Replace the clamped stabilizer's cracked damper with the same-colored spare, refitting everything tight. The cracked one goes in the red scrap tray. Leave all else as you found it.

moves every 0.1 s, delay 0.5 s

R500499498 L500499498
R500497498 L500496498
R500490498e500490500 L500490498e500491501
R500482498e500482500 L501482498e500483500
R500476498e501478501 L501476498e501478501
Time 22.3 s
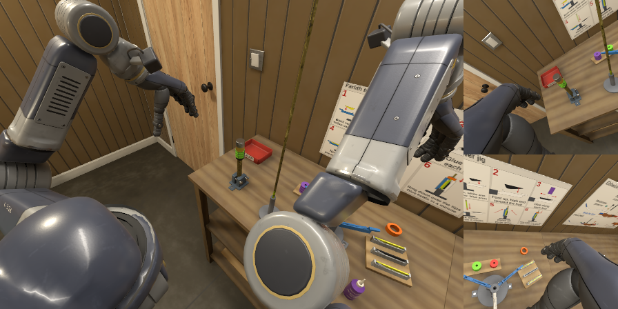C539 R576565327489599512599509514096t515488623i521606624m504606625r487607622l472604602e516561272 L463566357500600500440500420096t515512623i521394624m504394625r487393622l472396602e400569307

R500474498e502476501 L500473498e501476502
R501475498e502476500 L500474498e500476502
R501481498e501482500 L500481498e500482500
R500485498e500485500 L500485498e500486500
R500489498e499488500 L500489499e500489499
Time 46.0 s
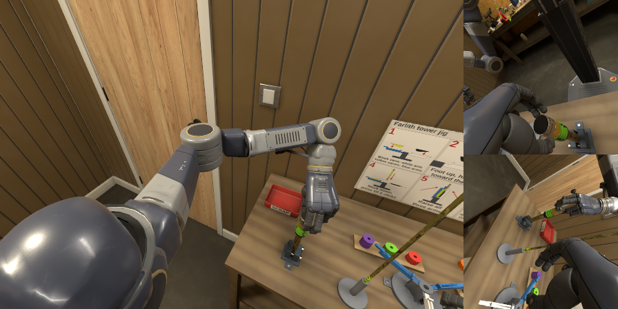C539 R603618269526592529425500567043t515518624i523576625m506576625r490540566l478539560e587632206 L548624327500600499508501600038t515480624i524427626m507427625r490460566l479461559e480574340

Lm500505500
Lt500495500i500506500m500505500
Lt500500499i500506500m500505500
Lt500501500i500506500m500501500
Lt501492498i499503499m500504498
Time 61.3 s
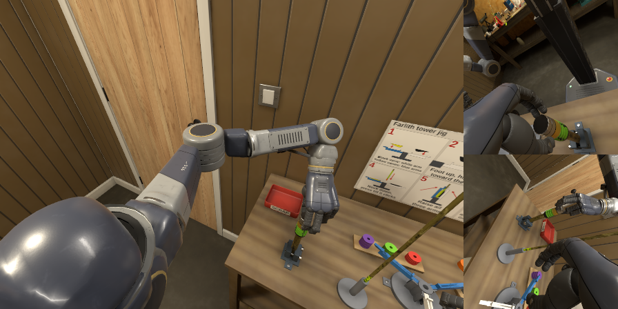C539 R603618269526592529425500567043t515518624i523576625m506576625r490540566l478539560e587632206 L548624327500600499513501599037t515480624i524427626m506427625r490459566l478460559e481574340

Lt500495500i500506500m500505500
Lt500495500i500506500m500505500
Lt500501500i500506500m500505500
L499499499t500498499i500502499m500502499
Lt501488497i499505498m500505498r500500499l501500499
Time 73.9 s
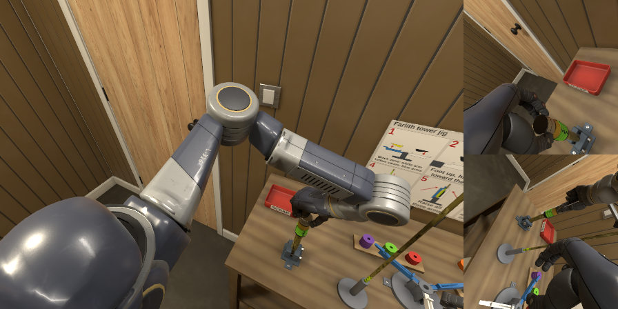C539 R603618269526592529425500567043t515518624i523576625m506576625r490540566l478539560e587632206 L548624327500600500556501417023t516473624i524435625m507435625r490457556l478459551e496549332

L499499500500551500500t499505500i500494500m500494500r500501502l500501502
L499500499500551500500t499503500m500496500r500502506l500501503e448505513
L499500499499550499500r500501505l501503504
L499499500499548499500r500501503l501501505e443521509
L499498500500543499500i499500500r500502504l500500503
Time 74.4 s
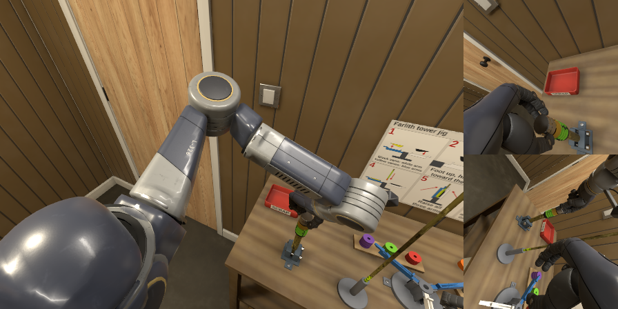C539 R603618269526592529425500567043t515518624i523576625m506576625r490540566l478539560e587632206 L548623328500600500516500401028t516476624i524433625m507432626r490457556l478459551e488545335

L499499500500538499500l500500503e463516501
L499499500500536499500t500499500
L500499500500534499500r500500502l500500502
L500499500500533499500
L500500500500533500500
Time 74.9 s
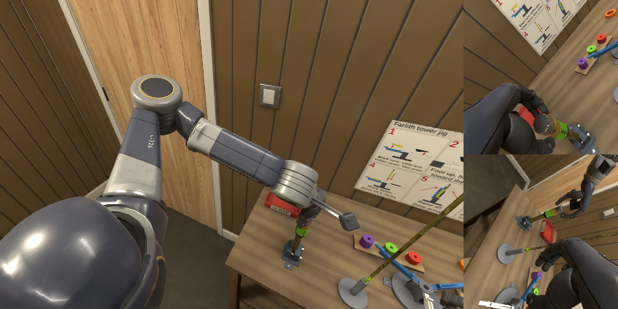C539 R603618269526592529425500567043t515518624i523576625m506576625r490540566l478539560e588632206 L548624327499600500423499437038t515480624i524427625m507427626r490459561l479461556e461548340

L499500500500535500500r500499501l501500501
L499500499500537500500
L499500498500539500500e515531504
L499500498501545500500
L500499499501550500500e540516504
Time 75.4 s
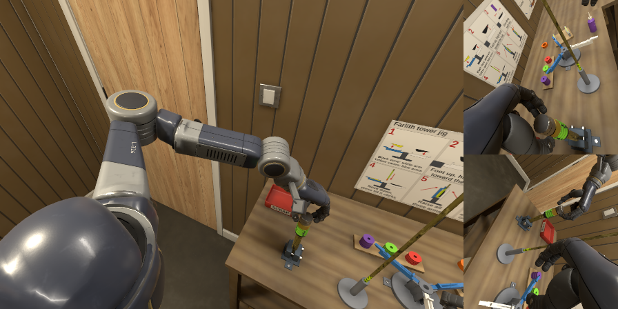C539 R603618269526592529425500567043t515518624i523576625m506576625r490540566l478539560e588632206 L548623328500600500400500497037t515479624i523427625m507427626r490461565l478461559e447555340

L500500499500552500500
L500500499500552500500e552501499
L499500499500552500500
L498499499501549500500e549494492
L499499499501530500500
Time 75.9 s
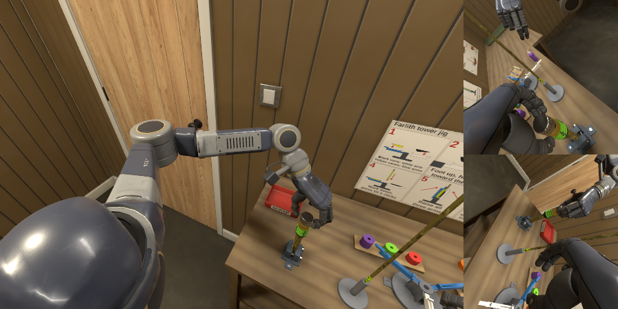C539 R603617269526592529425500567043t515518624i523576625m506576625r490540566l478539560e588632206 L548624328500600500426500568037t515479624i523427625m507427626r490460566l479461560e453572342

L499499499501510500500
hold
hold
hold
hold
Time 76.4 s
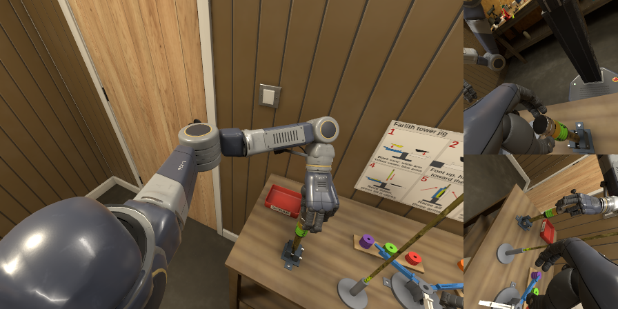C539 R603618269526592529425500567043t515518624i523576625m506576625r490540566l478539560e587632206 L548624327500600499510501599037t515479624i523427625m507427626r490460566l479461560e478574341

Lt500495500i500505500m500506500
hold
Lt500495500i500505500m500506500
Lt500499500i500505500m500506500
Lt500501500i500505500m500501500
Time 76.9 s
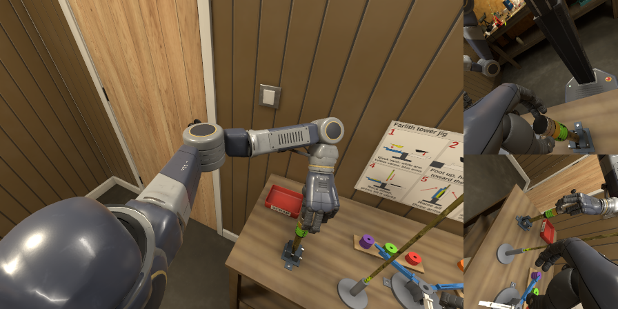C539 R603618269526592529425500567043t515518624i523576625m506576625r490540566l478539560e587632206 L548624327500600499513500599037t515479624i523427625m507427626r490460566l479461560e481574340

Li500506500
Lt501490498i500503499m499505498r500500499l500500499
Lt501481495i499506497m499510496r500500497l500500497
Lt501484496i499505498m499508497
Lt501484496i499507498m500509497r500500497
L499499499500494500500t501484496i499508498r500500497l501499498
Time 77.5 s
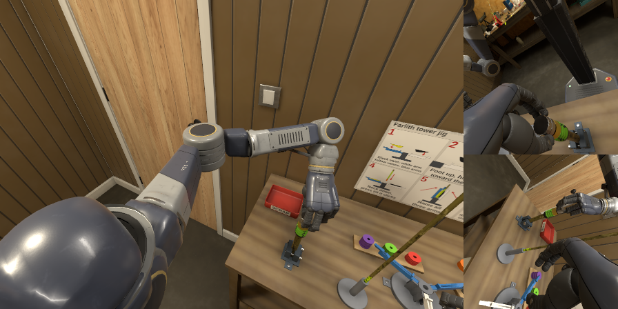C539 R603618269526592529425500567043t515518624i523576625m506576625r490540566l478539560e587632206 L548624327500600500513500599028t515477625i524434626m507433626r490460566l479461560e481574340

L499499499500482500500l501499498e485500504
L498499500500468500500r500500497l501499498
L498499500500456500500r500500497l500500498e457503506
L499499500500449500500t503483495m500510496l500500498
L499499500500447500500t503480494i498510497m500511495r500499497l500500498e451496500
L499498500500449499500t503478493i498511497m499513495l500500498
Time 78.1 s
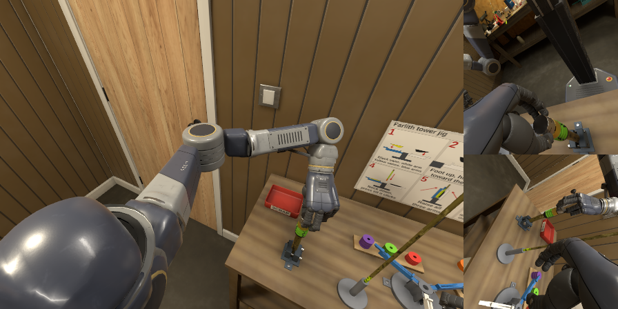C539 R603618269526592529425500567043t515518624i523576625m506576625r490540566l478539560e587632206 L548624327500600500510500600024t515474624i524434625m506434626r490460562l479460557e480574340

L499498500501452499500t503477493l500499498e464478496
L499498500501455499500m499513495r499499499e476461495
L499498500500461499500i498512496r499499499
L499498500500466500500
L499498500500469500500e504472496
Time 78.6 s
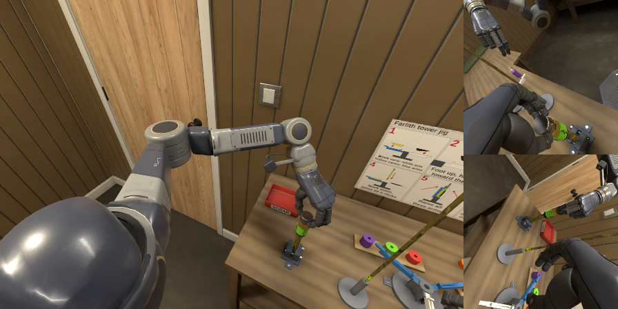C539 R603617269526592529425500567043t515518624i523576625m506576625r490540566l478539560e588631206 L548623327499600500434500575024t515473624i524434625m507434626r491460558l479460553e458573342

L499498500500469500500r500498499e505492500
L498498500501468500500e510500502
L498498500501467500500
L499498500500462500500
L499498500500456500500e538497503
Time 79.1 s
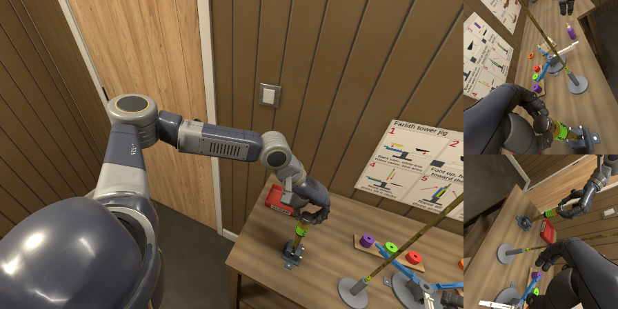C539 R603617269526592529425500567043t515518624i523576625m506576625r490540566l478539560e588631206 L548623327500600500400500505023t515473624i525434625m506434626r490458556l478459551e447555340

L499498500500452500500t502480494i497511497m500512496
L499498500500449500500t502479493i497512496m500512495e554499498
L498498500500447501500t502478493m500513495
L498498500501447501500e554507491
L498498500501447501500m500512495e549498486
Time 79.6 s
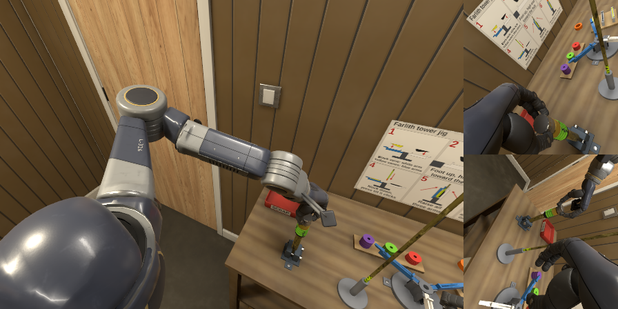C539 R603618269526592529425500567043t515518624i523576625m506576625r490540566l478539560e587632206 L548623327500600500416500445023t516473624i525434625m506434626r490457556l478459551e454553341

L497498500500448501500e543481480
L497497499500458500500e530483483
L498497499501478500500
hold
hold
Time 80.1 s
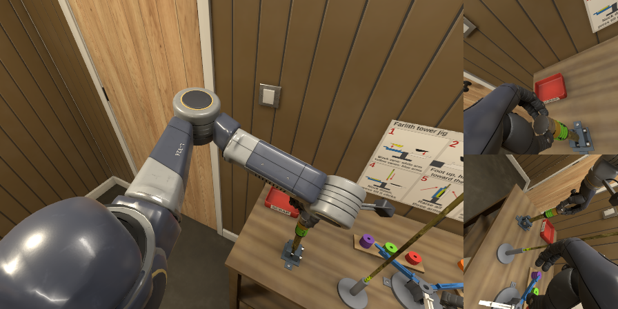C539 R603618269526592529425500567043t515518624i523576625m506576625r490540566l478539560e587632206 L548623327500600500497500400023t516473624i524435625m506435626r490457556l478459551e482554339

hold
L498499499500500500500t501477492
hold
hold
hold
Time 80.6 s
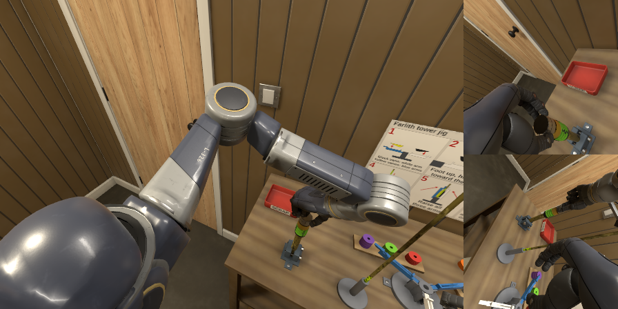C539 R603618269526592529425500567043t515518624i523576625m506576625r490540566l478539560e587632206 L548623327500600500554501416024t516473624i524434625m506435626r490457556l478459551e495549332

L498499499
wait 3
L498498499500503500500t500482495i498509498m500509497
L498497499500508500500t500494499i499503499m500503499
L498497500500518500500t500501500i500499500m500499500
L498498500500528499500t500502500i500498500m500498500e482490505
L498498499500539499500t499503500i500497500m500497500
L498499500500548500500t499503500i500496500m500496500e462488509
L499500500499551500500t499504500i500495500m500494500r500502504l500501502
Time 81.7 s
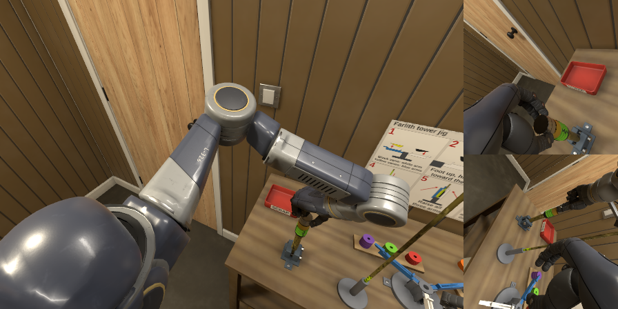C539 R603618269526592529425500567043t515518624i523576625m506576625r490540566l478539560e587632206 L548623327500600501551501414024t516474624i524434625m506434626r490457556l478459551e495550333

L498500500499551500500i500497500l500502505
L498500499500548499500t499501500i500498500m500498499r500502507l500501504e446512510
L499500499500546499500r500500504e446524509
L499500500500542499500r500500502l500500502
L499500500499538499500r500500502
